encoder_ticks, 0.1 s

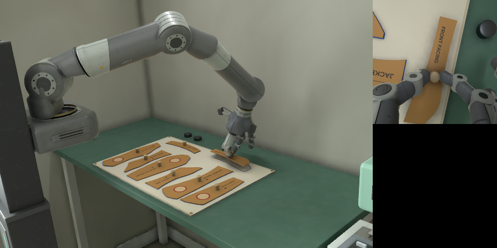R joints 33 70 30 72 -28 62 -43, 685 -80 52, -5 36 -93, 97 26 5, 13, tips 0 -19 176, 30 97 175, 0 17 178, -30 99 175. Torso joints 864. Base. Camera -289 -1217 660, 53 79 -31, 81 -58 -8
2428,2840,2392,2867,1725,2748,1557,13,0,-19,176,30,97,175,0,17,178,-30,99,175,864,0,0,2048

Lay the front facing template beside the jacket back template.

2427,2853,2388,2863,1728,2734,1562,0,0,-14,174,30,97,175,0,9,175,-30,98,175,864,0,0,2048
